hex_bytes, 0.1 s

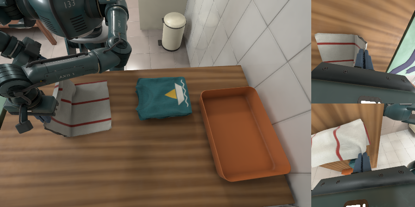R -386 500 378, 56 83 3, -7 1 100, 2. L -363 501 164, -21 97 -11, -98 -21 -4, 3. Base. Camera 665, 3 91 41, 100 -3 0

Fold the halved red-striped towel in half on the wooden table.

8497F17CA8087EB800FFF8128658137E881A807FF0800800800
